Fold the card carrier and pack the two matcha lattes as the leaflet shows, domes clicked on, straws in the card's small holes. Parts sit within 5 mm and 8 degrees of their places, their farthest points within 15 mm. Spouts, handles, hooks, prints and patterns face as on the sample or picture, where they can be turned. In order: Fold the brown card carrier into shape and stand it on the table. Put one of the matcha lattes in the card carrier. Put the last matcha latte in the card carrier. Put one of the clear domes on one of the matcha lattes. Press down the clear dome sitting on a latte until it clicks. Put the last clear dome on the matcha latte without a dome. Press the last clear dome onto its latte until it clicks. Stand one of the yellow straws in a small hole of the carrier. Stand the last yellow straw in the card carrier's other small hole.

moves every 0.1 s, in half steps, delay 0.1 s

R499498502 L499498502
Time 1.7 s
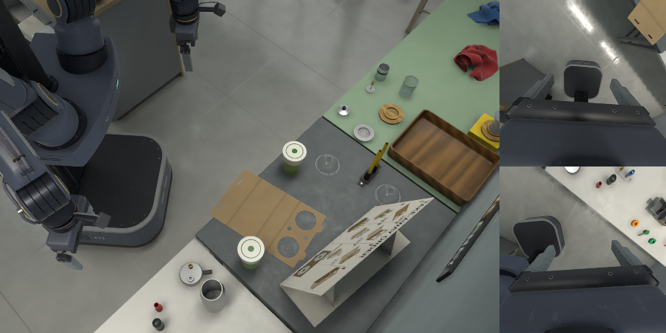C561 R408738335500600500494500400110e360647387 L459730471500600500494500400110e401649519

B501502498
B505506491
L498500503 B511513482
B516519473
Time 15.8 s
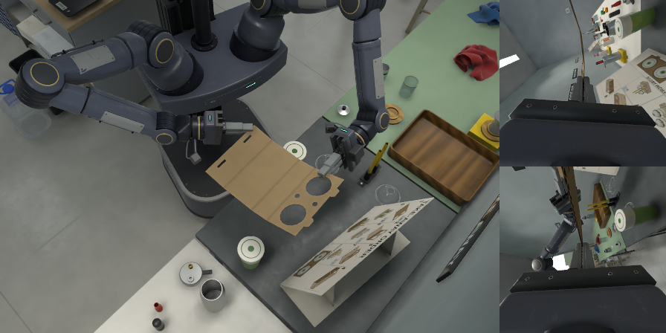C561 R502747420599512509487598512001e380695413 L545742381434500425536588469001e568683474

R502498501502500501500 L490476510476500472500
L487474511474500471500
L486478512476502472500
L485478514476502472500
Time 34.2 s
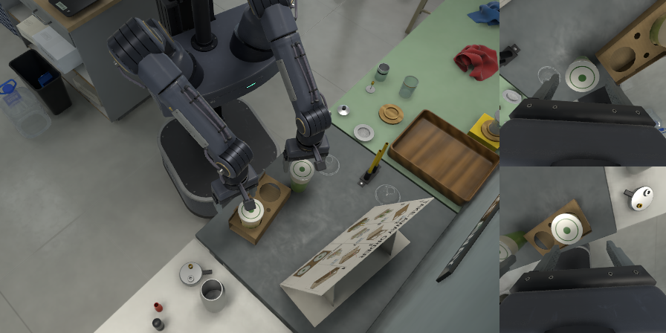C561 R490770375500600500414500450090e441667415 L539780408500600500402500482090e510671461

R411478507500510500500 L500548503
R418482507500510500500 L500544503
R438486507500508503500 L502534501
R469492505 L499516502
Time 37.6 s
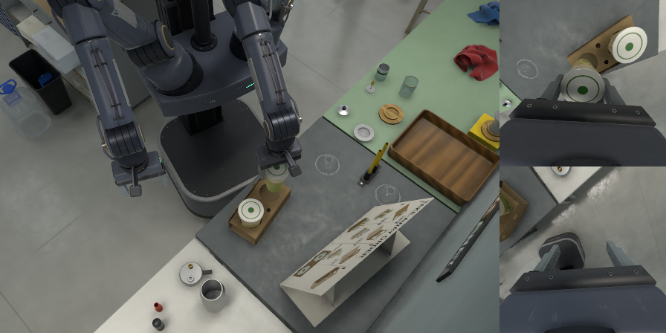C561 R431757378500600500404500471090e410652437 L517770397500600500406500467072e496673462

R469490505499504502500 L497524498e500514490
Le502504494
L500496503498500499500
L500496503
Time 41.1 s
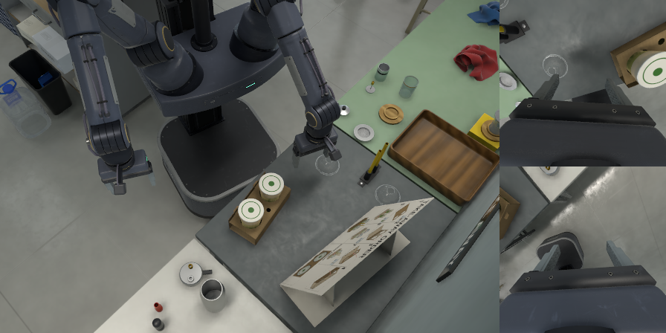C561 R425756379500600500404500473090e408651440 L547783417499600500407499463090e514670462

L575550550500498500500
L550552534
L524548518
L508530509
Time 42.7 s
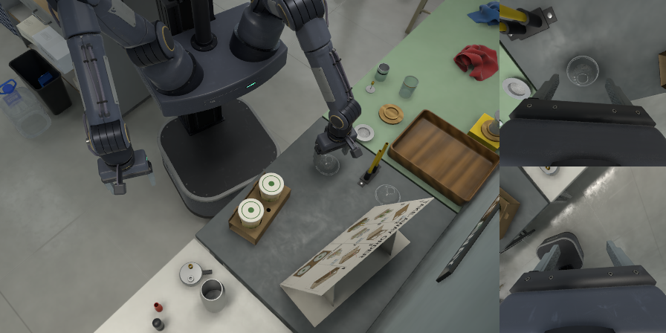C561 R425756379500600500404500473090e408651440 L564798427500600500408500461090e529676458

L498542503
L499546502e505534479
L500540503
L500528503
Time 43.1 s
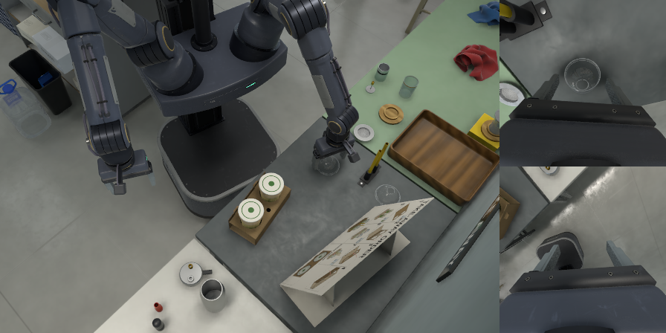C561 R425756379500600500404500474090e408651440 L563806427499600500408500461090e531682455

L500512503
hold
L499500502500498500500
L499500502500498500487
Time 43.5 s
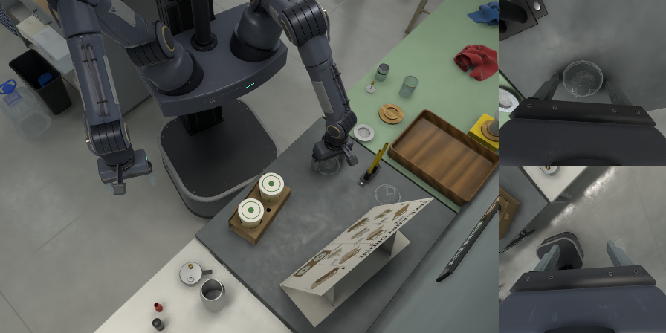C561 R425756379500600500404500474090e408651440 L563810428500600500408500461090e532684453

hold
hold
L502500501
hold
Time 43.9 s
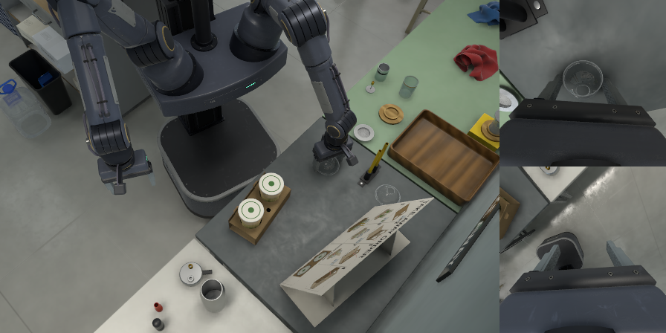C561 R425756379500600500404500473090e408651440 L563810428500600500408500460078e531684453

hold
L500476503
L497450500
L483424490
L467412478
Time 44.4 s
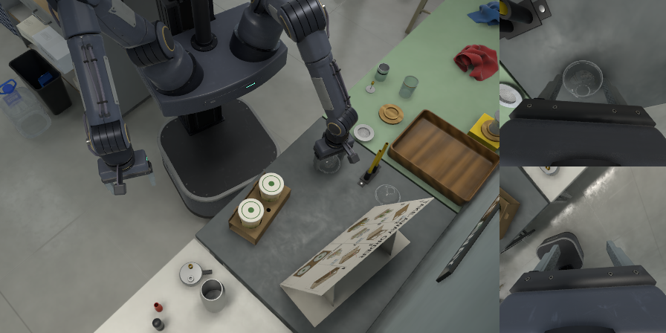C561 R425756379500600500404500473090e408651440 L563805427500600500408500461078e530681455

L444418464
L429432455
L421444449500502500500e429488510
L420448446e430494508
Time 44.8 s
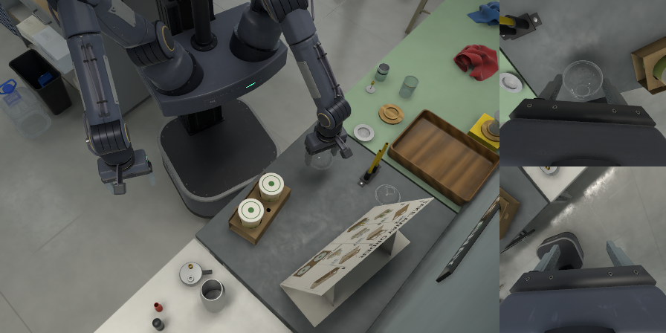C561 R425756379500600500404500474090e408651440 L552788420500600500408500461078e518672460

L420450446
L416450446
L419452448
L417456447
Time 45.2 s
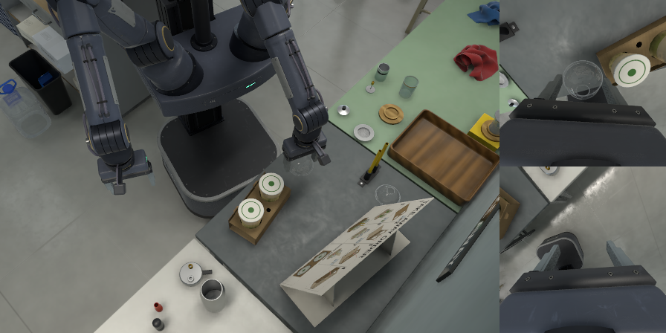C561 R425756379500600500404500474090e408651440 L535777408500600500408500461077e504671462

L419478448
L429510455e464538481
L457536471e475540477
L484546491
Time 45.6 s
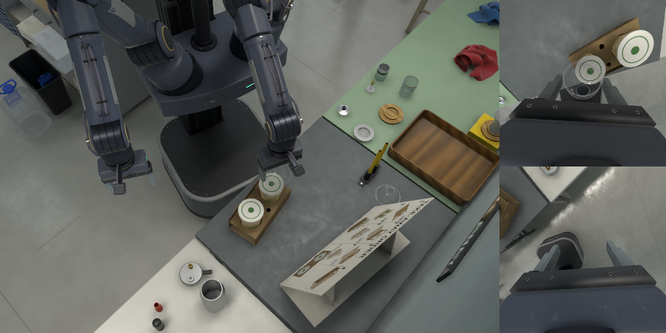C561 R425756379500600500404500473090e408651440 L518773397500600501408500461077e496675461

L500530500
hold
L500500503
hold
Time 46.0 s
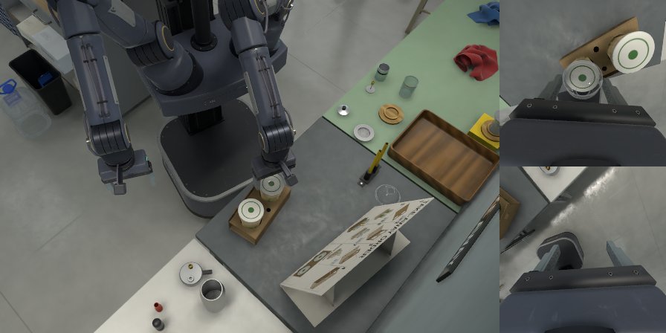C561 R425756379500600500404500473090e408651440 L516779396500600500408500461078e494679458

L500500503
L503504502
L502512504
L500514503
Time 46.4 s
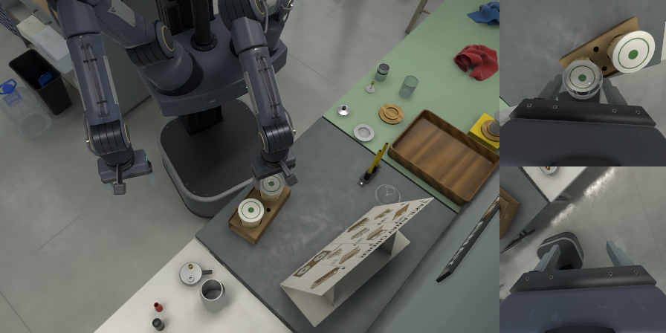C561 R425756379500600500404500474090e408651440 L516780396500600500408500461078e494679458

L500512503500500500512
L502506501
hold
hold
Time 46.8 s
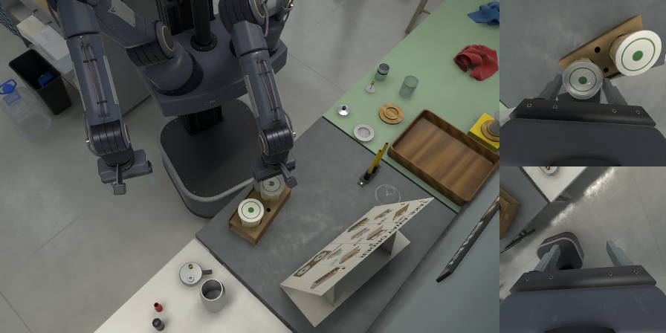C561 R425756379500600500404500474090e408651440 L516783396500600501408500461078e495681457

hold
hold
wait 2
L500518503
L500538503
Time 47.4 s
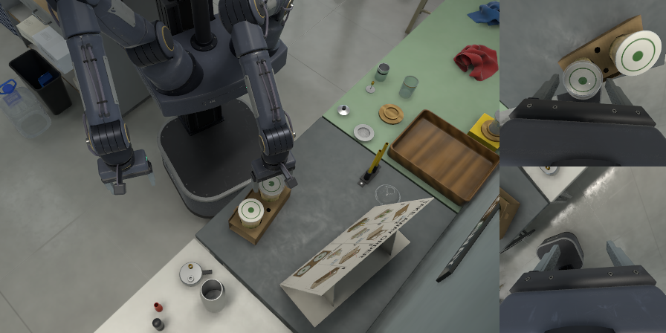C561 R425756379500600500404500473090e408651440 L516783396500600500408500461090e495681457

L500550503
L500548500498500499500
L500538503
L500528503
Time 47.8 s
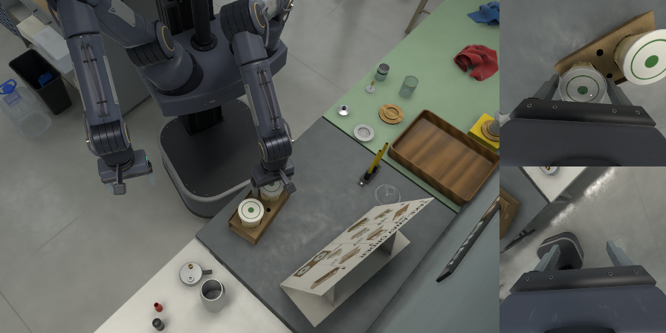C561 R425756379500600500404500473090e408651440 L516792396500600500408500461090e495686454

L502522501
L500522503
L500524503
hold
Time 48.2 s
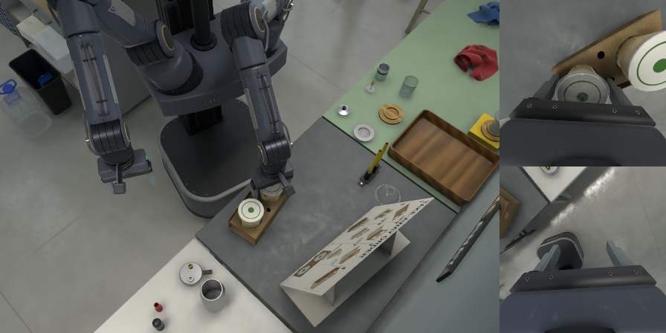C561 R425756379500600500404500473090e408651440 L516795395500600499408500461090e495687453

L501524506
hold
L501526506
L501528506
L501530506
L501534506
L502536507
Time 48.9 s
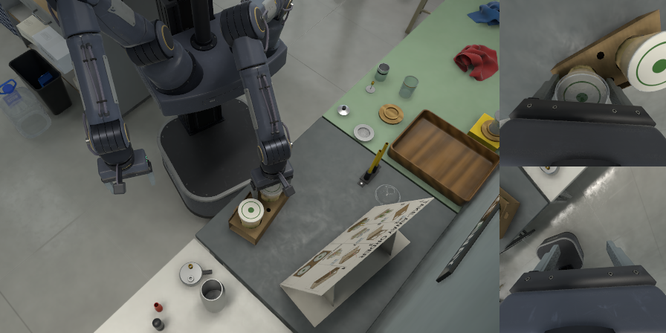C561 R425756379500600500404500474090e408651440 L516795395500600499408500461090e495687453

hold
hold
L501510506e494510498
L501482506e492492507
L502440504e493468520
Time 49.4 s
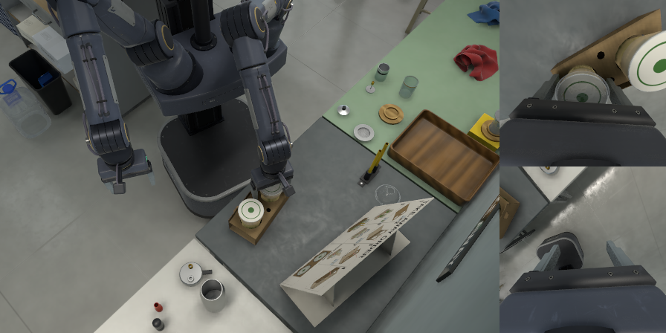C561 R425756379500600500404500474090e408652440 L516795395500600499408500461090e495688453

L505398504e498446530
L517390500500496500500e508448530
L539398491500490500500e521462518
L567426482500484500500e537484500
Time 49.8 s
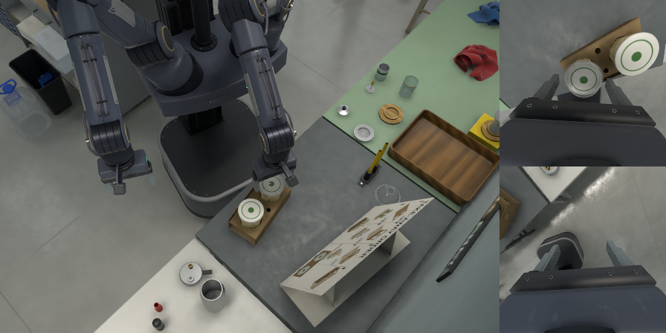C561 R425756379500600500404500473090e408651440 L517779395500600500408500460090e495679459

L591454477500480500500e552504483
L605480475500476500500e563522472
L608496475500476500500e565534468
L610502479500474500500e568540468
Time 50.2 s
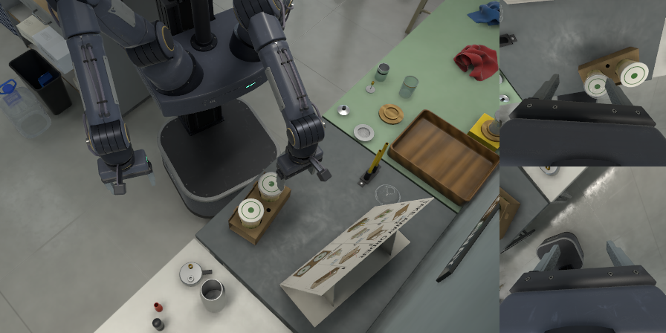C561 R425756379500600500404500473090e408651440 L535767390500600500415500448090e505678457

L609502483500474500500
L613502491500474500500
L613504498498474499500
L610504509497474500500
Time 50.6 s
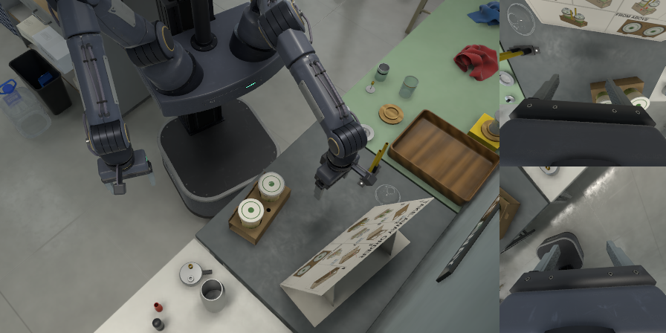C561 R425756379500600500404500474090e408651440 L559768386500600501426501433090e521686451

L609502518499474502500
L609500528500474500500
L609504538498474499500
L602508543498474499500e558524508
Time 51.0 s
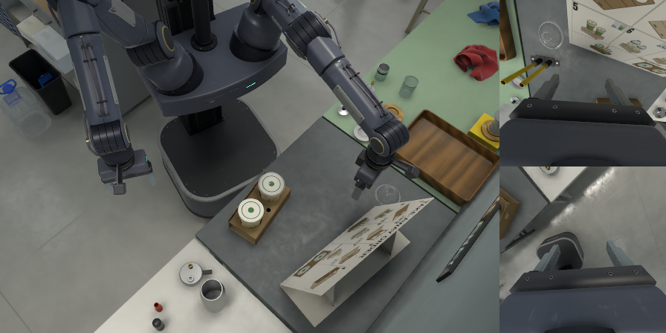C561 R425756379500600500404500474090e408651440 L582769389500600500441500419090e537692451

L601518544500474500500
L583546536500480500500
L568572530498484499500
L540594520500490500500
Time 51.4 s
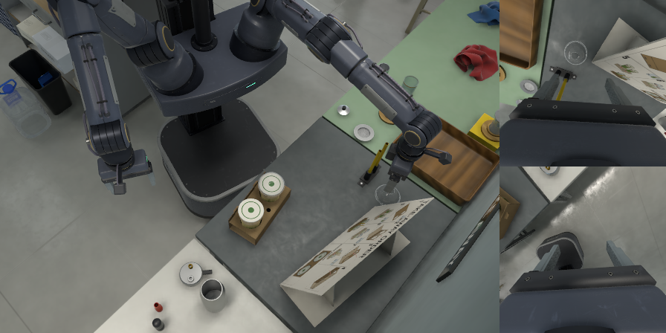C561 R425756379500600500404500474090e408651440 L603773397500600500456500410090e550699453

L517600510500496500500
L503588502
L500564503
L499534502
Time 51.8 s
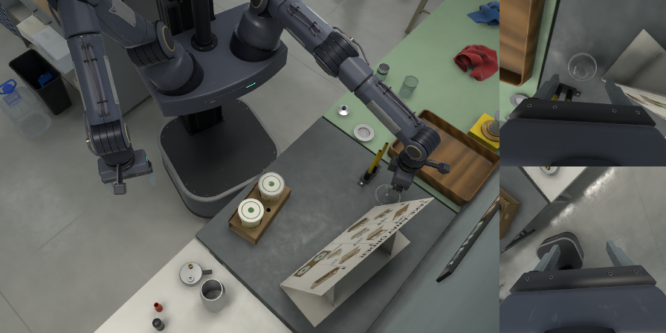C561 R425756379500600500404500474090e408651440 L608794400500600500460500408090e555711452

hold
hold
hold
hold
